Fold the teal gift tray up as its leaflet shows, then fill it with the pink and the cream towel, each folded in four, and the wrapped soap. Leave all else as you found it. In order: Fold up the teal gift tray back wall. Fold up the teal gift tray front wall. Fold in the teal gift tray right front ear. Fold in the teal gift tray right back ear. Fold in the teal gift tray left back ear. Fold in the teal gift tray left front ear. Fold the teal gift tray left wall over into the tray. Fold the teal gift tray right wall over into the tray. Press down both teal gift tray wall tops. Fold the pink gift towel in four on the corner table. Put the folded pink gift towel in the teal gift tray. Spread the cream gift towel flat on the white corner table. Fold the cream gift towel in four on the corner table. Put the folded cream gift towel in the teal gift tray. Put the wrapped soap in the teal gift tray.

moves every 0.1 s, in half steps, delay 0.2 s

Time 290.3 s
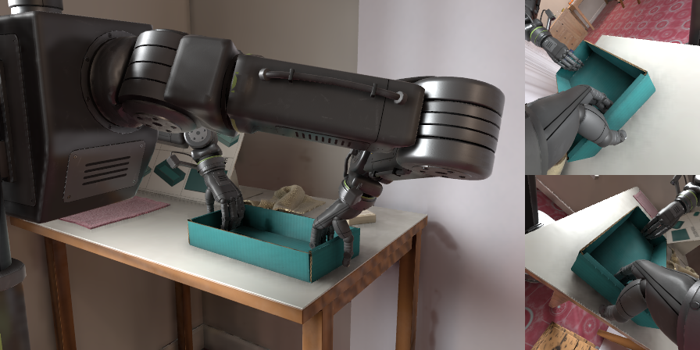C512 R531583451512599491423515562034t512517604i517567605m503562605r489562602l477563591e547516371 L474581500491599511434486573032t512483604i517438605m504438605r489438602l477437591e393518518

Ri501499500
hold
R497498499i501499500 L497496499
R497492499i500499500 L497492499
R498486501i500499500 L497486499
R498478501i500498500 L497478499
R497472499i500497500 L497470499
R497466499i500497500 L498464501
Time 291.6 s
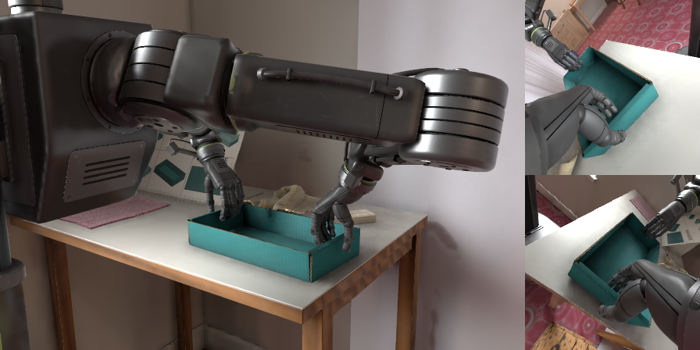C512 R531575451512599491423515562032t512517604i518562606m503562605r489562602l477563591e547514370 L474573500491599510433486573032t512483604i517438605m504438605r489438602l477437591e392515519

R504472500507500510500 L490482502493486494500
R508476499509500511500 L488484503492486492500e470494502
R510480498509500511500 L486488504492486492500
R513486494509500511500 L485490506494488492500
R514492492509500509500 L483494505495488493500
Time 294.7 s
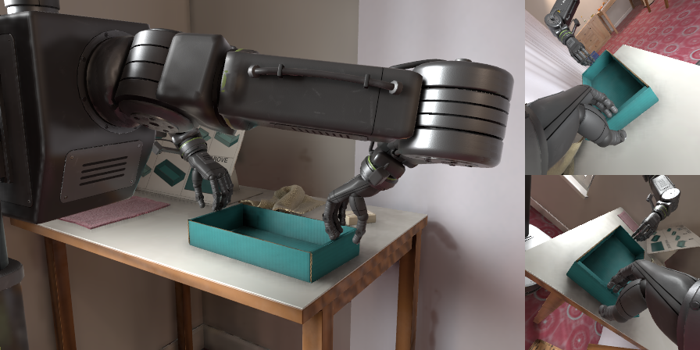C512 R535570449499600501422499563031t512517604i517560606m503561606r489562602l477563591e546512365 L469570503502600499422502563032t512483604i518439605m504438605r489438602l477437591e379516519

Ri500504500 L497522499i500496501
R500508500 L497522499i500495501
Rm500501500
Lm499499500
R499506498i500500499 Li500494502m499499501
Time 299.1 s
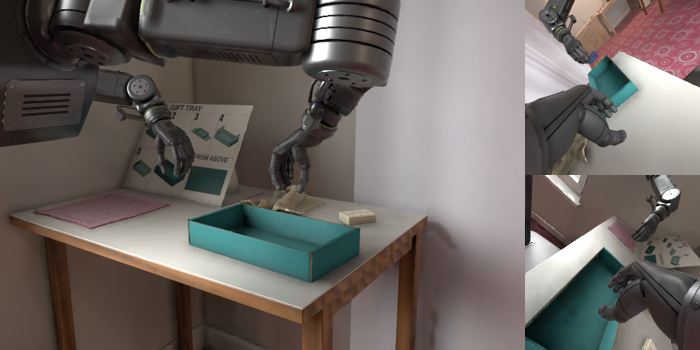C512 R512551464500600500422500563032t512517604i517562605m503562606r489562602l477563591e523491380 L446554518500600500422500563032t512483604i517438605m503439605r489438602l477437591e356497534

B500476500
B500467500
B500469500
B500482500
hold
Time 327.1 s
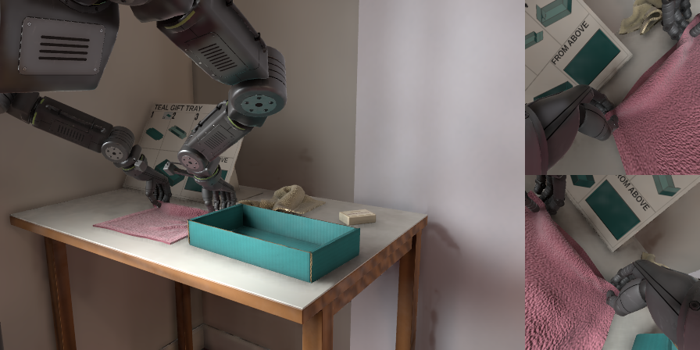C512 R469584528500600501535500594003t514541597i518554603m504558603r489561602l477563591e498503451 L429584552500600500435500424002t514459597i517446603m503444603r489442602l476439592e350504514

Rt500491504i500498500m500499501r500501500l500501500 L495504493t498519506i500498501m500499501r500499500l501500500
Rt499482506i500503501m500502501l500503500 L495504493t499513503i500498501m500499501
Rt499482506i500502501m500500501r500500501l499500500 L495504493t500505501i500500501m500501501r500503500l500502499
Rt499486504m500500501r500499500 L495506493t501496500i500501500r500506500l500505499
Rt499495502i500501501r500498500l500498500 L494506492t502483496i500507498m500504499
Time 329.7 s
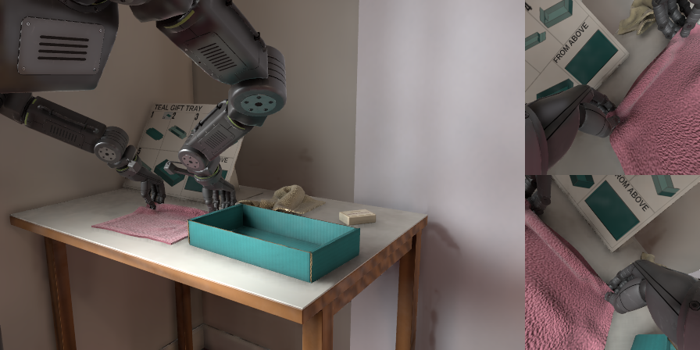C512 R469584528500600501535499594000t514539601i518550605m502550605r489545603l477546591e498503451 L427584549500600501435501424000t515459600i518447605m504450604r490454602l477452591e347504513

Rr500499500e495530483
Re489554465 Lt504469476
Re482570455
Re474574452
Re466574452 Lm500512494
Rm501487494e456572454
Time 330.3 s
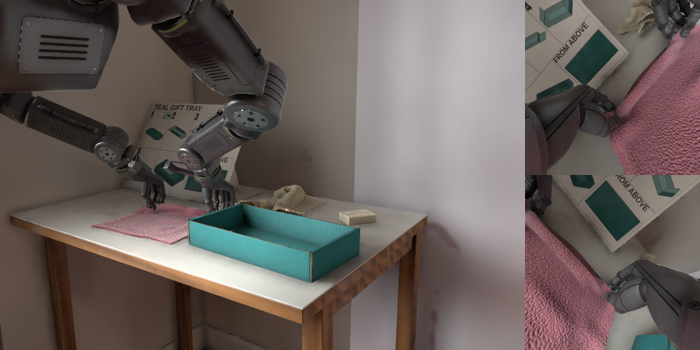C512 R469584529500600500535500594000t514538601i518550605m503550605r489544603l477546591e497509447 L427584549500600501435501424000t515459600i519447605m504450604r490454602l477452591e347504513

Re448568457
R505504496t506534475e455552467 L497504497
R505500496 L497500497
R502494495l500499500 L496496495
R500486491t506534474i498473487m502487494 L498488495
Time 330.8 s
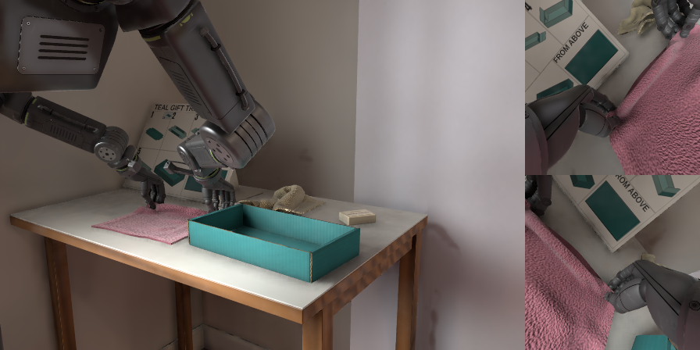C512 R469584529499600500535500594000t514539601i518550605m502550605r489544603l477546591e489522438 L426584549500600501435501424000t515459600i518447605m503450604r490454602l477452591e347504513

R497476488r500499500 L496480491502500499500
R494468485502500499500i498472486m503486494l500499500 L495470489
R491460480504502498500t505534474 L493462484503500497500
R488456477505502498500r500499500 L488460479505498496500
R483454472507502497500t505534474m500486493l500499500 L487460475508498494500
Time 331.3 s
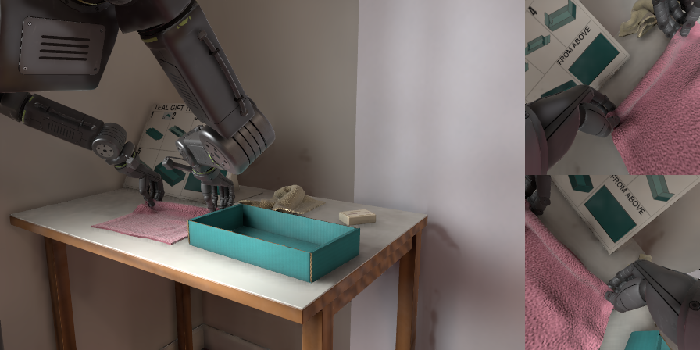C512 R469581527500600500535500594000t515539601i519551606m502549605r489543603l477545591e489524436 L426582548501600501435501424000t515459600i518447605m503450604r490454602l477452591e345503513

R484454468509502496500 L485460472510498493500
R480456465511502495500 L484462470512498492500
R479460463513502494500i497471485 L484466468511498491500
R479462461515502494500 L482468469513496490500r500501500
R476464460516502493500m498485492 L484472468513496490500
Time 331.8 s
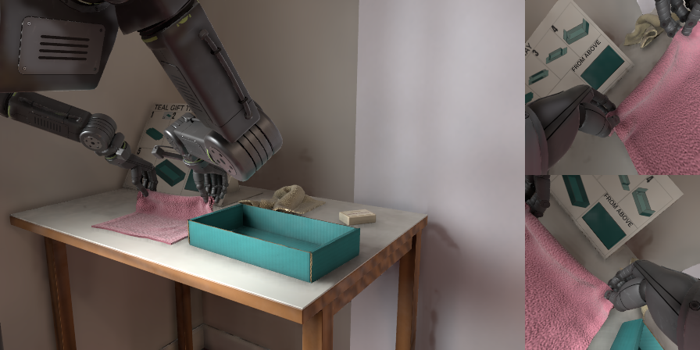C512 R466572523502600506536494593000t516540601i519551606m506549606r489543603l477544591e492526431 L423574544504600506436507424000t515459600i518447605m503450604r490454602l477452591e338501511

R477468458518504492500 L483476471515496489500
R474472457518504492500e503514468 L484480470515496489500
R474482457520504491500 L483488471515498489500
R474492457520504491500 L484496470515498489500
R474506457520504491500 L483504471515496489500i498528487
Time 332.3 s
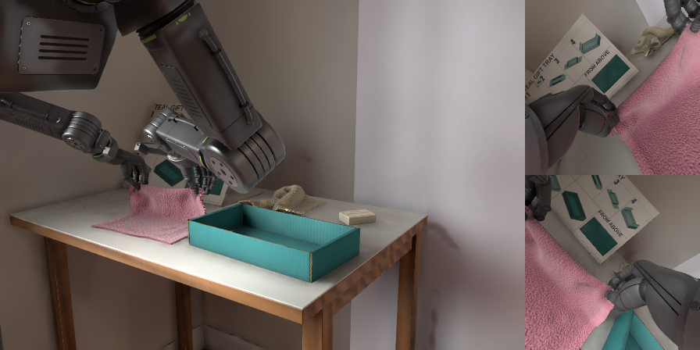C512 R461565515508598518538480590000t515541601i518552606m503549606r489542603l477544591e493529424 L420568538512598517439520423000t515459600i518446605m503450604r490455602l477452591e331500507

R476514456520504491500 L484510470514496487500
R476522456518504492500e469530446 L484514470516496486500
R477526458519504494500e460534439 L484516470516498486500t505469476
R475532459517502495500e451534434 L484520468515498489500l500501500e491516480
R476536460515502494500e450530437 L483524466513498490500
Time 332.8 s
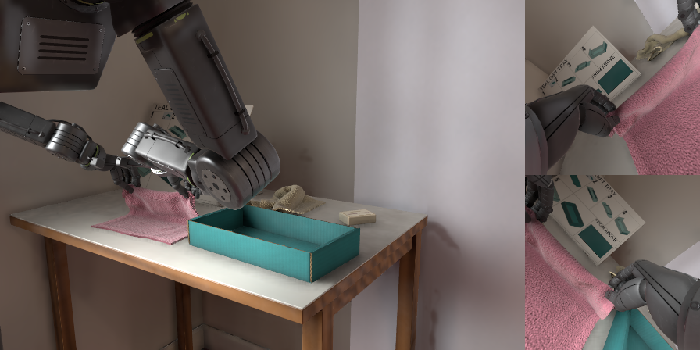C512 R456567507515594531538466586000t515541601i518552606m503549606r489542603l477544591e491533416 L417569533520594527443533425000t515459600i518446606m503450604r490455602l477452591e327502502

R479540461513502494500e456524445 L483530466512498492500m501513494
R480544465513502494500 L484536468512498492500
R484542468511502495500 L483538472510498493500
R486540473 L487536475507498495500i498529486
R488534479 L489532481505498496500
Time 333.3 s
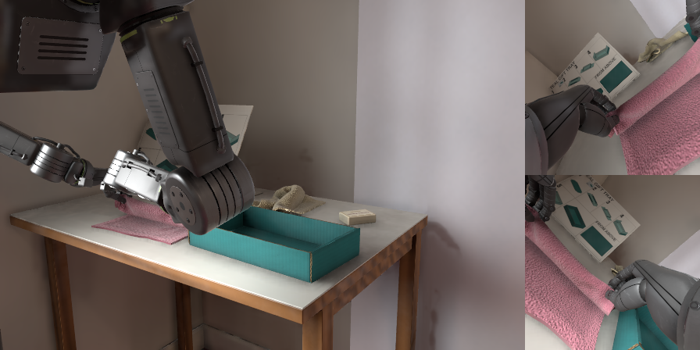C512 R451574500519590540538456581000t514541601i518552606m503549606r489543603l477544591e482539404 L413575527525590535447543427000t515458600i518446606m502450604r490455602l477453591e325506498

R490530483502500499500 L493526484
R492522486 L494520487
R496516491502500499500 L496512491
L498506495
R500504496
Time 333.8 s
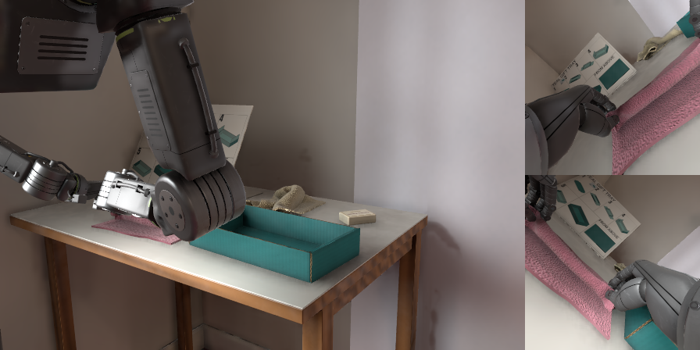C512 R449580497520589542538454580000t514541601i518552606m503550606r489543603l477544591e479540401 L411581524527588538449547428000t515458600i518446606m502450604r490455602l477453591e325510495

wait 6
L502498499
hold
hold
hold
R503500501 L503500501
R504500505 L505500502
R506500508 L507500506
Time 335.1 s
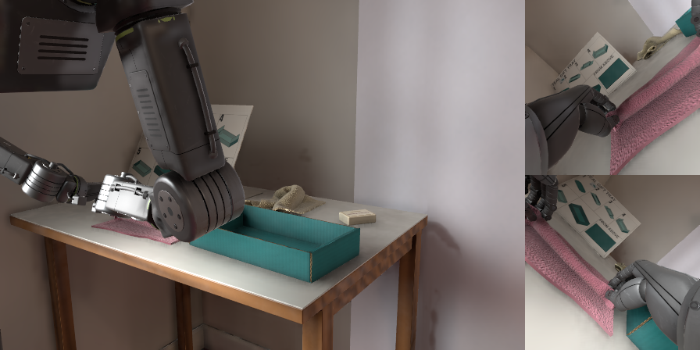C512 R449581496520588542538453580000t514541601i518552606m503550606r489543603l477544591e479540400 L411581524527589538449547428000t515458600i518446606m502450604r490455602l477453591e326510494

R507500510 L509500509
R507500510 L507500510
R508500508t505532475 L506498508t505470477
R506498504498500501500t503524484i498476489m501488494r500501500l500502500 L504498505498500501500t503477485i498524490m502510496l500499500
R503498503495500502500t500505498i499488496m500495498r500505500l499505500 L505498502496500502500t500497499i499512497m501503499r500496500l500495501
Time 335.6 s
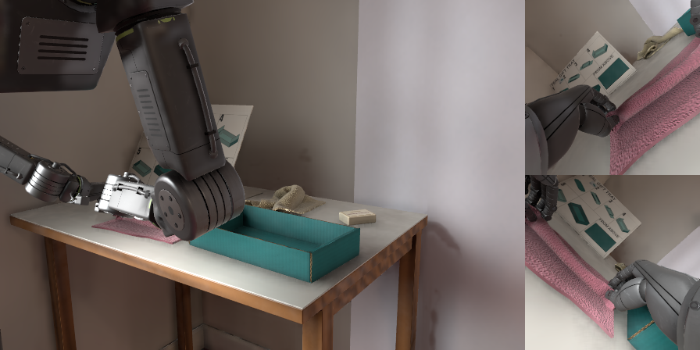C512 R450582498520588542538453580000t514541601i518552606m503550606r489543603l477544591e479540401 L412582526527589538449547428000t515458600i518446606m502450604r490455602l477453591e327511495

R503498501493500503500t498488503i499499499m500501499r500508500l500507500 L504498500493500505500t498513504i499503499m501499500r500494500l500494500
R503498501491500504500t498487504i499497499m500500499r500506500 L503498501492500506500t497515504m500499500l500495500
R503498501492502506500t498481503i499502498m500505498r500508500l500508500 L503496501492500506500t497519503i499499499m500495500r500494500l500494500
R503498501492500506500t498489501i500501499m500502499r500503500l500503500 L500496500492500506500i499499500m500497501r500497500l500497500
R500498500492500506500t499492500i500507500m500506500r500507500l500507500 L502496499492500506500i500494500m500494500r500494500l500494500
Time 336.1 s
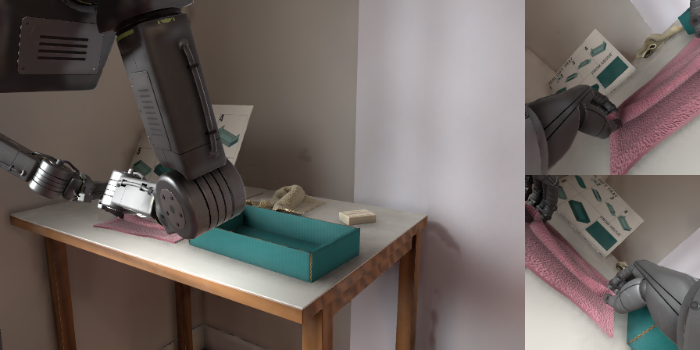C512 R451582499519590540538456581003t514535603i518552606m503551606r489548602l477550591e479540402 L413582526526590536448544427004t514465603i518448606m503450605r490450602l477448592e327510496

R500498500491500504500t500499500i500503501m500503501r500503500l500504500 L502498499492500506500t501500500i500497500m500497500r500497500l500497500
R502498499491500504500t501496500i500507501m500507501r500507500l500508500 L502498499493500505500t501503500i500493500m500494500r500493500l500494500
R503498501491500504500t501499500i500503500m500503500r500503500l500503500 L502498499493500505500t500501500i500497500m500498500r500497500l500497500
R503498501491500504500t500494500i500507500m500507500r500507500l500506500 L502496499492500506500t500506500i500494500m500494500r500494500l500494500
R503496501491500504500t500499500i500501500m500501500r500501500l500501500 L502496499492500506500t500502500i500498500m500498500r500498500l500498500
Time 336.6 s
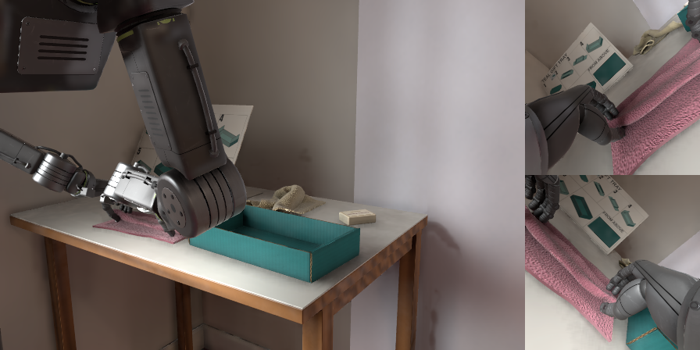C512 R451581499516593533540463584024t512521605i518557606m503557605r489557603l477559591e479540403 L413581527522593530446537424024t513479605i518443605m503442605r489442602l476441592e327509497

R502496499491500504500t500494500i500506500m500505500r500506500l500506500 L503498501492500506500t500507500i500494500m500493500r500494500l500494500
R502496499491500504500t500498500i500501500m500501500r500501500l500502500 L503498501492500506500t500502500i500498500m500498500r500498500l500498500
R502498499491500504500t500493500i500507500m500507500r500507500l500505500 L503498501492500508500t500507500i500494500m500494500r500493500l501495500
R503498501491500504500t500498500i500501500m500502500r500501500l500501500 L502496499492500508500t500502500i500498500m500498500r500498500l501498500
R501498502491500504500t500494500i500506500m500506500r500506499l500505500 L502496499492500506500t500507500i500493500m500494500r500494500l500493500
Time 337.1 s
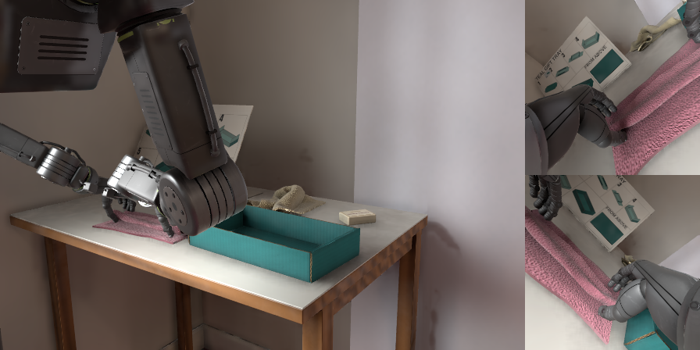C512 R451581499513595527541470586035t513515605i518564606m503563605r489564603l477566592e479540405 L414581527518595525445531422037t512486605i518436605m503435605r489435602l476434592e328508499

R501498502492500506500t500498500i500501500m500501500r500501499l500502500e506496513 L502496499492500506500t500502500i500498500m500498500r500499500l500498500
R500498500492500506500t500493500i500507500m500506500r500507500l500507500 L502498499492500506500t500506500i500494500m500494500r500494500l500496500
R502498499493500505500t500492500i500507500m500507500r500507500 L500498500493500505500t500506500i500494500m500494500r500494500l501497500
R502498499495500502500l501503500 L500498500495500504500
Rt500497500l500502499 L500498500l500497499
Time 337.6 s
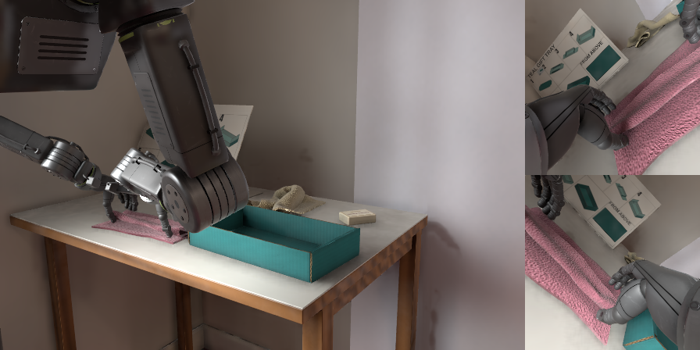C512 R451581500510597522542476588046t512510605i518568606m503568605r489569602l477571592e480539407 L414581527514597520444524421048t512491605i518430605m503430605r489430602l477428592e328507500

Lr500499500
hold
hold
R501500497498500501500 L501498497498500501500
R501500497495502502500 L501500497495500504500
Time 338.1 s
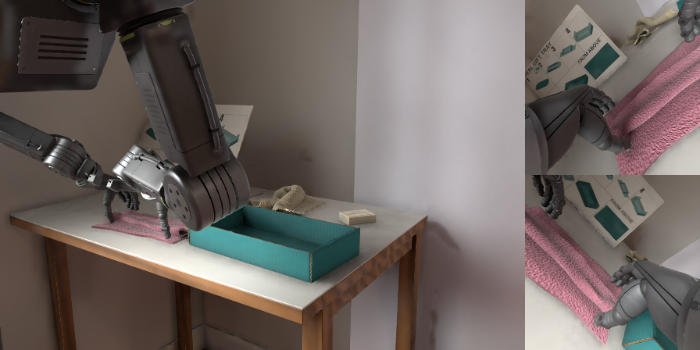C512 R451581500509598519542479588059t512503605i518575606m503575605r489576602l477574592e480539408 L414581527512598517443521420059t512497605i518424605m503425605r489424602l477423591e329506501

R502502499491502504500 L502502499492500506500
R502502499488504508500 L502504499489500509500
R502504499484502509500 L502504499487500510500
R502504499483504510500 L501504497485500511500
R502504499482502508500 L501504497485500511500
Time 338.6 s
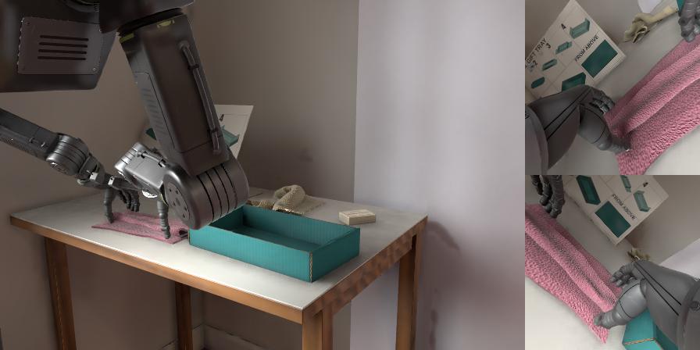C512 R451582500507599514544485589059t512503605i518575606m503575605r489576602l477574592e480539409 L414582527508599512443515419059t512497605i518424605m503425605r489424602l477423591e330506502

R500504500484502507500 L501504497485500511500
R500504500485502506500 L502502499486500508500e513490518
R500502500489502505500t500502500i500499500m500498500r500498500l499501500 L501502497488500508500t500498500i500502500m500502500r500502500l500502501
R501502497t501508500i500497500r500495500l500498500 Lt501488500i500506500m500503500r500506500l500506501
R499500494t502525497i499488499m500493499l500498500 L498500495t502476498i500513500m500507500
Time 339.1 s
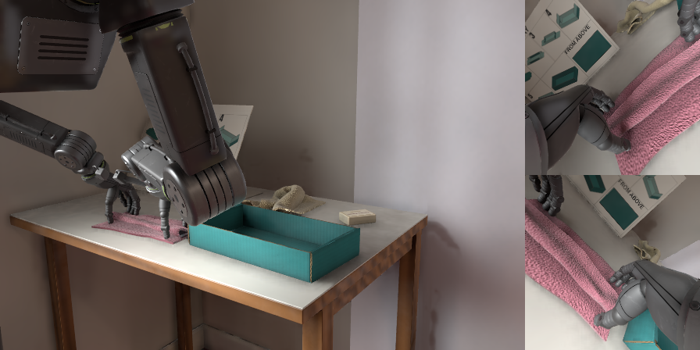C512 R451583500501600502546498589059t512503605i518575606m503575605r489575602l477574592e479538412 L414583527501600503442503419059t512497605i518424605m503425605r489424602l477423591e332505504

R499500492t500502500i500497500m500497500r500498500l500499500 L497500493t500501500i500502500m500502500r500501500l500501500
R496500491t500511498i500492499m500493499r500495500l500496500 L496500491t500495499i500506500m500505500r500503500l500502500
R496500491t501522494i500485498m500489499r500491500l500491500 L496500491t500488497i500510499m500508499r500509500l500508500
R496500491 L496500491t501480496i500513499
R498500490t501511497i500492499m500493500r500492500l499493499 L496500491m500507499r500507500l500507500
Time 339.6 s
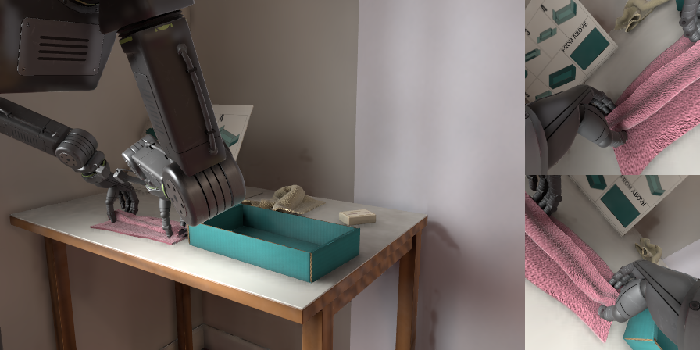C512 R451583499500600500546500589035t513519604i518566605m503568605r489569602l477570592e479539412 L413583526500600500442500419039t513484604i518433605m503431605r489431602l477429592e332504506

R498500490t500500501i500497500m500495500r500493500l499494500 L494500492t500495499r500505500l500505500
Rt499494502i500499500m500498500r500497500l500498500 Lt500503501i500501499m500501500r500502500l500502500
R497500493t498488503i500502500m500501500r500501500l500501500 L495498493t499510503i500498500m500500501r500499500l500499500
R497500493t498485503i500505501m500502501r500504500l500504500 L497498493t499514503i500496501m500499501r500498500l500497500
R496500491i500502501m500500501r500501500l500501500 L496498491t499509502i500498501m500502501r500501500l500500499
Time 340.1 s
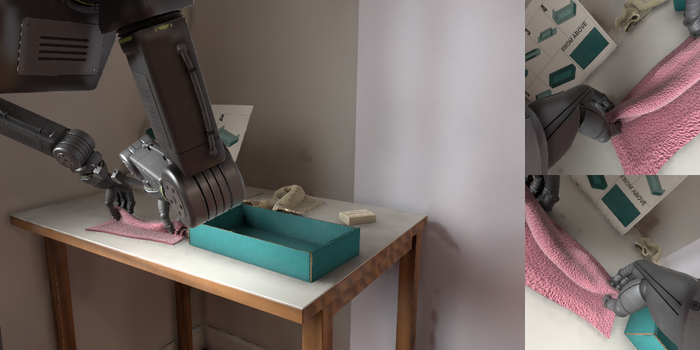C512 R450583498500600500546500589014t514531602i518557604m503559604r489558602l477560592e479539411 L412583525500600500442500419016t514470602i518443604m503439604r489440602l477439592e331503505

R498498490t500495502i500501501 L496500491r500501500l500501500
R498500490t500501500i500499500m500497500r500497500l500497500 L497500493t500499500i500502500r500503500
R498500490t501508498i500496499r500494500l500494500 L497500493t500493499i500503500r500505500l500505500
R496500491t502524492i500487497m500493498 L497500493t502477493i499511497m500505498
R497500493t504536483i499480493m500489496 L496500491t504464483i499519493m500510496r500504500l500505500
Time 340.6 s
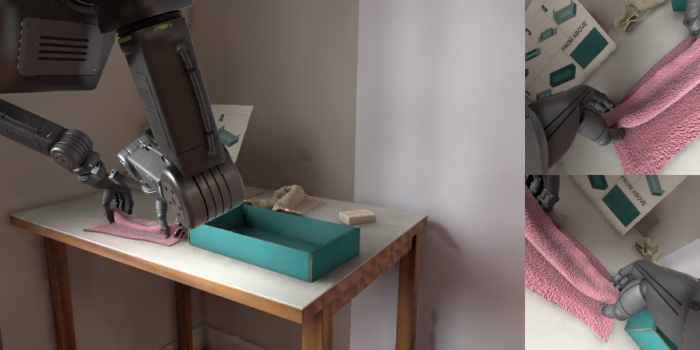C512 R450583497500600500546500589028t512519605i518560605m503560605r489560602l477561592e478539410 L411583524500600500442500419028t513480604i518440605m503440605r489440602l477438592e331503505

R497500493t505536478i499478491m501488495r500497500l500497500 L494500492t506463476i499523490m501513495r500503500l500503500
R499498492t505529481i499479491m501489496r500497500l500497500 L494498492t504471480r500503500l500503500
R498498490t505528481i500478491m501489496r500497500l500497500 L497498493t504471480i500521491m501511496r500503500l500503500
R498498490t505529480i499477490m500488496r500497500l500497500 L497498493i500522491m500511497
R497500493t504530479i497476489m500487495r500496500l500497500 L497500493i502523491r500502500l500502500
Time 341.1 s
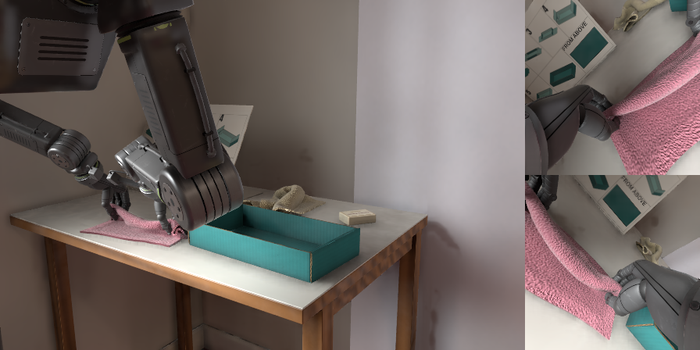C512 R449583495500600500546500589003t515538600i520553604m504554604r489553602l477554592e478539409 L410583523500600500442500419004t514462600i516447604m504446603r489447603l477445592e330503504

R497500493i498475489m500487495r500496500l500497500 L496500491t505470479i501524490m500512496r500503500l500503500
R497500493i500474489m500486495e504498500 L496500491t504469478i499525489m500513495r500503500
R498500490t505530478i499474488r500497500l500498500 Ll500502500
R498500490t505531478i498473488m501486494r500497499l500498500 L497498493t505469477i501526488m501513495r500502499l501502500
Rt505532477 Lt505468477r500502499
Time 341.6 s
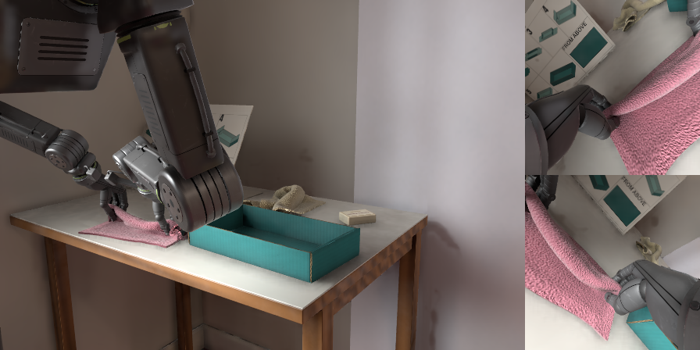C512 R448583494500600500546500589003t514538600i518553605m503553605r489550603l477550592e478540408 L410583522500600500442500419002t514462601i516446605m503447604r489450603l476449592e329503504

Ri499473487m501486494r501497499 Li499526488
Rm500485494l500499500 L498500496t505468476i499527488m500513494r500502500l500501500
Lt504468476m500514494
Rt505533476i499472487m501485493r500497500l500499500 Ll500501500
Lt505467475i499528487m501514494r500502500l500501500
Rl500499500 Ll500501500
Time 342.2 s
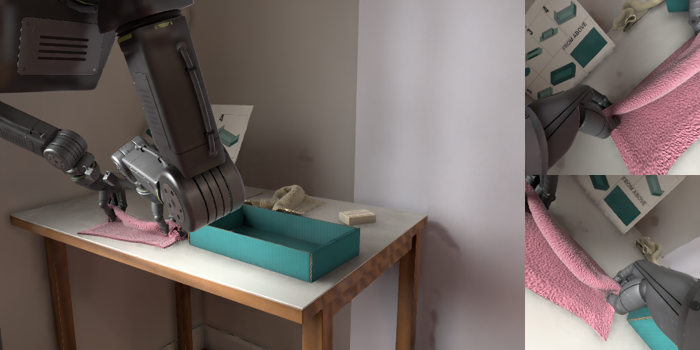C512 R448583493500600500546500589002t514538601i517554606m503552605r489547603l477547592e479539408 L409583521500600500442500419002t515462601i517447605m503448605r489453602l477452592e329503504

Ri499471486m501485493 Lt505466475
Lm501514493l500501500
hold
R502498499 L500498500t505466474i499528486m501515493
R502494499 L502494499m502515493r500502500
R503488503 L503486503
R505478507r500497499 L508476508t505465474i499529486l500501500
R508472512t506534475 L510468513
R511468515 L515466520
